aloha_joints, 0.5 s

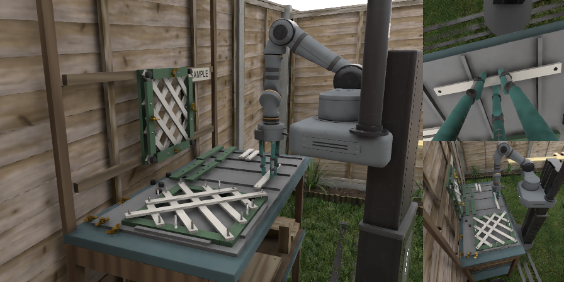R joints 83 -90 49 129 -5 3 -32, 356 -123 36, -1 0 -100, -67 74 0, 35. Torso joints 862. Base. Camera -268 1095 476, 58 -78 -22, -80 -60 -1
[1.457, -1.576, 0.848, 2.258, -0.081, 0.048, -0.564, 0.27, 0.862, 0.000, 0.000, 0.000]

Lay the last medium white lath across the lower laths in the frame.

[1.372, -1.570, 0.588, 2.351, -0.075, 0.235, -0.551, 0.00, 0.862, 0.000, 0.000, 0.000]
